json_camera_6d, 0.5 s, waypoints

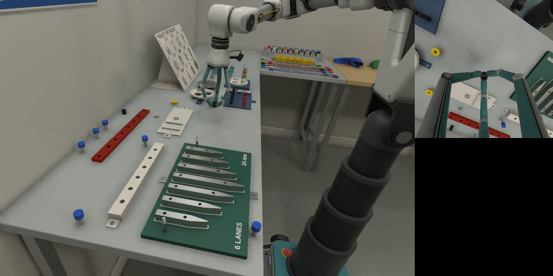R 29 -133 911, -6 84 54, -20 52 -83, 12, tips 0 -12 198, 10 6 199, -11 6 199. Base. Camera 473, 7 -84 -54
{"arm": {"position": [0.029, -0.133, 0.911], "rotation": [0.978, 0.160, -0.136, -0.200, 0.517, -0.832], "gripper": 0.012, "thumb": [0.000, -0.012, 0.198], "index": [0.010, 0.006, 0.199], "middle": [-0.011, 0.006, 0.199]}, "base": [0.000, 0.000, 0.000]}

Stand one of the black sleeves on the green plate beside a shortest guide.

{"arm": {"position": [-0.031, -0.023, 0.766], "rotation": [0.982, 0.147, -0.117, -0.178, 0.518, -0.837], "gripper": 0.000, "thumb": [0.000, 0.000, 0.195], "index": [-0.005, -0.001, 0.193], "middle": [0.005, -0.003, 0.192]}, "base": [0.000, 0.000, 0.000]}
